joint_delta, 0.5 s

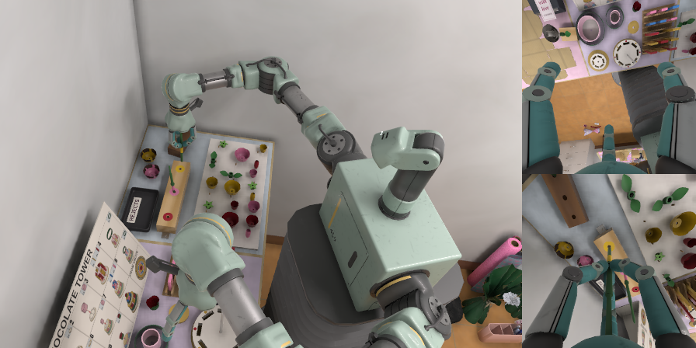R joints 56 81 -59 88 118 -105 -61, 403 -575 171, 0 0 -100, -18 98 0, 4, tips 0 -10 147, 10 4 147, -8 5 146. L joints 123 26 -94 96 -100 120 -60, 446 99 459, 0 0 -100, 0 -100 0, 142, tips 0 82 147, 71 -41 147, -71 -41 147. Torso joints 437. Base. Camera 506 425 1291, -23 -58 -78, -96 24 11

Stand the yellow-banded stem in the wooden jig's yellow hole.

R481480476486461559478496t500504498i495498497m504497498 L499500500501500499501500 B500500500
